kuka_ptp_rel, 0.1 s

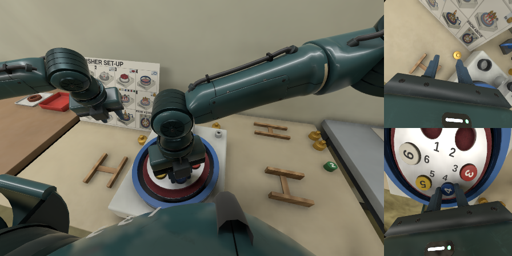R joints 110 -2 -101 110 105 -73 -101, 271 83 917, 0 0 -100, 49 -87 0, 30. L joints 125 78 -118 132 74 -87 -96, 397 344 965, 37 21 -90, 50 -87 0, 41. Torso joints 335. Base. Head 12 45. Camera 109 17 1266, 69 15 -71, 21 -98 0

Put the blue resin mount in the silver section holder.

R: GRIP(41.5)
